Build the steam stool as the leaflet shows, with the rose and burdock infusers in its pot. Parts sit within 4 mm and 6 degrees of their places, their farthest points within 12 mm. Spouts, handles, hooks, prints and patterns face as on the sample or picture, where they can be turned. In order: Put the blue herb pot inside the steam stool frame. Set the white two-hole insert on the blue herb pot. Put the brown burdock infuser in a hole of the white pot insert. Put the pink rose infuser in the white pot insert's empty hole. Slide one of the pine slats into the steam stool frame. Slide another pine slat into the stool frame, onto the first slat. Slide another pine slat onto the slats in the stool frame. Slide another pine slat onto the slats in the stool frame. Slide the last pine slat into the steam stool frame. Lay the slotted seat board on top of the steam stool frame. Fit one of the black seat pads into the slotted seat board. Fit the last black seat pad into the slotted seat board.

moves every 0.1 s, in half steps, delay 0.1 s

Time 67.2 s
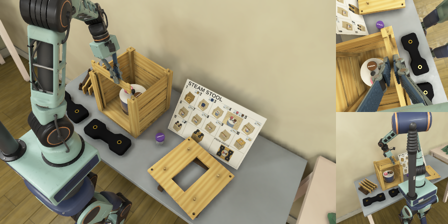C551 R458691449526594478436500423008e435578389

hold
hold
R502512501503500507500
R503526499507500511500
R502528497507500509500
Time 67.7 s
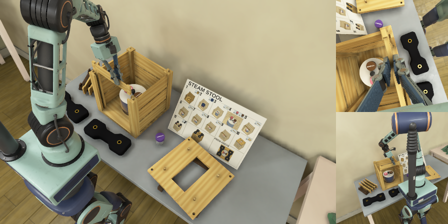C551 R458692449523595479436499423008e435579389

R499524497504500505500e515504502
R501520498
R508516495500500500500
R504512498496500495500
R499512502493500491500
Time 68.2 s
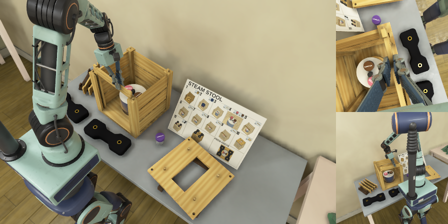C551 R458698448520596481436499423008e438579389

R498520503493500491500
R496530502496500495500
R497546501
R499562502
R500582500
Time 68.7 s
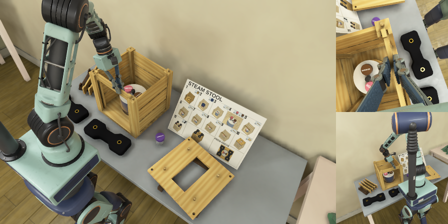C551 R458705448525594477436498423008e443583397

R500600500
R499606502
R499606502
R498606499
R500604500e522564564
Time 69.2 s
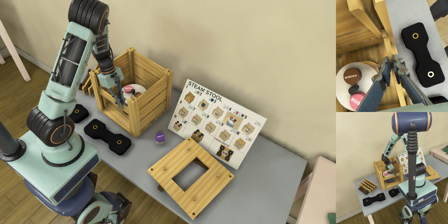C551 R458735448525594476436498423008e451595414

R500598500e518564560
R500590500e511562556
R498574499e504552544
R500558500
R500540500
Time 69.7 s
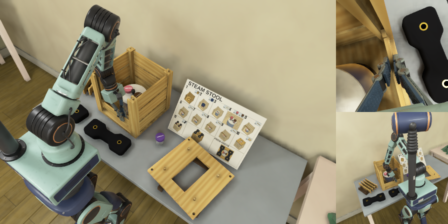C551 R457759448525594477436498423008e455612430

R500524500
R499510502
hold
R500502500
hold
R500502500500500500513
hold
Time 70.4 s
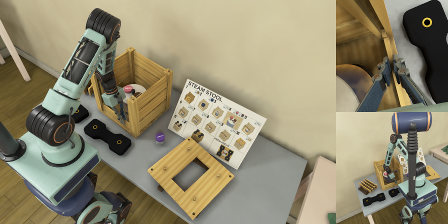C551 R457764448525594477436499423008e455617434

hold
hold
R500496500
R500480500
R500460500
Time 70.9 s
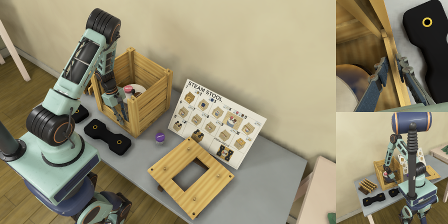C551 R457764448525594477436499423022e455617434

R497444498500496500500
R489440498502492501500
R479450497501484503500
R470468496501476503500
R460480497501470503500
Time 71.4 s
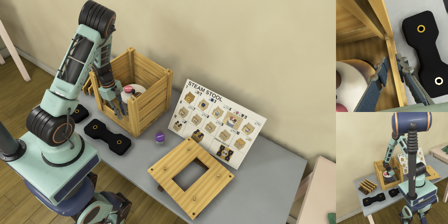C551 R455750448526594480441499419022e452605426

R453486497501466503500
R449490500501464503500
R445492502501462503500
R443494506499464502500e475494506
R440496511500464500500e475498511
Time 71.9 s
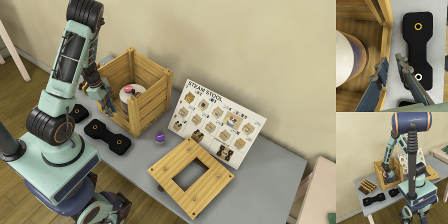C551 R442746448529595490470499404022e444600424

R433498518500464500500
R426496526499464497500
R420496541500464496500
R414498551501466494500
R414498563501468494500
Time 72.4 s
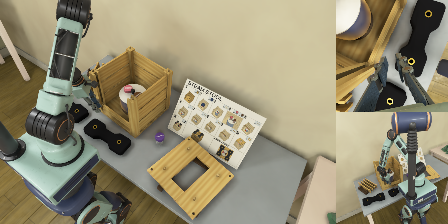C551 R424745454532595500504499400022e434601429

R415498568501470494500
R420500571502470497500
R423502575501468498500e468534530
R432502576501466498500e477534526
R437504579503464499500
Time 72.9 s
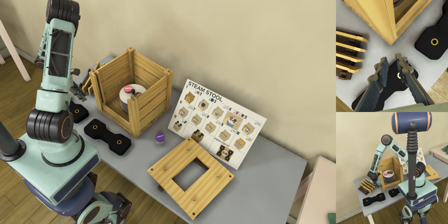C551 R401745473535593511533498406022e422610439

R448506579502462501500
R459506580502462501500
R473508584502462501500
R483510583504462500500
R496510581504464500500
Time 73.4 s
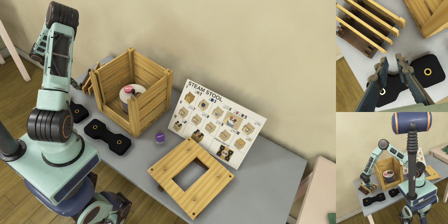C551 R389746492530593522561498421022e418619445

R506510583503462499500
R517512585503462499500
R525512583503464499500e538532514
R531510584503464502500
R538512585503462502500
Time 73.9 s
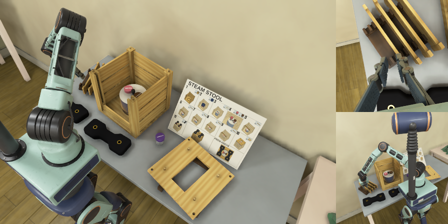C551 R390750517521592533586499449022e423627449

R538516581503464499500
R536522573503468499500
R528526554502476501500
R517524531502486501500
R506514513
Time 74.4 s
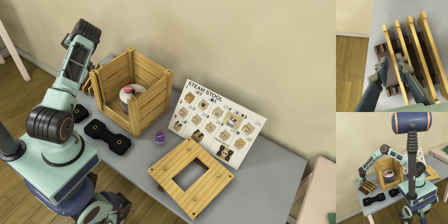C551 R399755537509592538597500477022e433639452

hold
R503500499502500501500
hold
hold
R497514501
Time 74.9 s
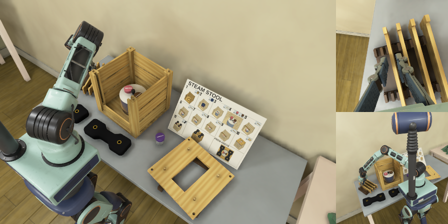C551 R401757539508592539598500480022e434640452

R497530501
R500538500
R502536501
R500532500e499526506
R498526499
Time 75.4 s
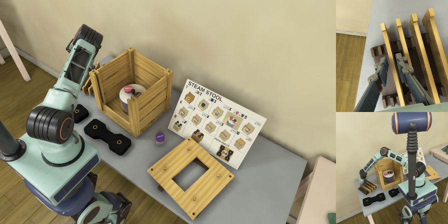C551 R400764539508592539598500480022e432645454

R500512500
hold
R500500500
R500500500500500500478
hold
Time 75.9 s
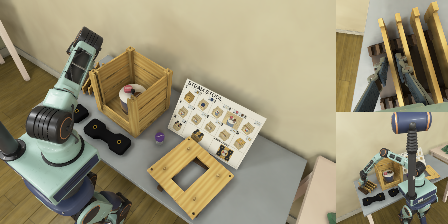C551 R400768539508592539598500480022e432648454

hold
hold
hold
hold
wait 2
R500480500
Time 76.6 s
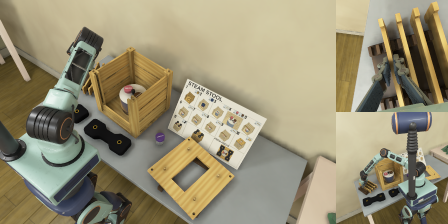C551 R400768539508592539598500480008e432648454

R500458500
R500440500
R501428498
R503416495498506499500
R506410490498514499500e508444479
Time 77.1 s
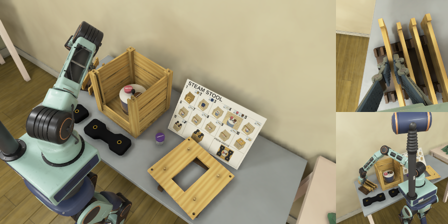C551 R400756539508591540598500480008e434639452

R511410481500524500500e504442477
R518414474500534500500
R518418469500536500500
R518424469498536499500
R522424467498538499500
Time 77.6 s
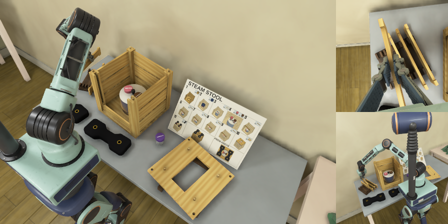C551 R404732533517591537590501457008e434622445

R524422460498538499500
R528420456498538499500
R530424453500538500500
R534430446500540500500e506454462
R538436441497538501500e507458460
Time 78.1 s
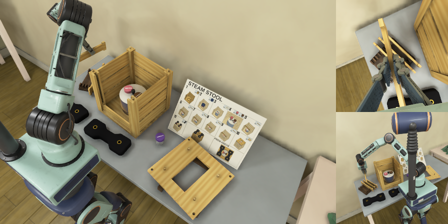C551 R411710522529591529570500429008e432607435

R541446438497538501500e504458458
R541454436498538499500e504460458
R541462436498538499500
R542470434498538499500
R541476436498538499500
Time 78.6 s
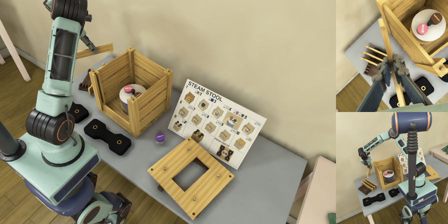C551 R421696505537591517541500409008e434596423

R540478437500538500500
R539484439499538502500
R538486441497538501500
R537490443498538499500
R537492443498538499500
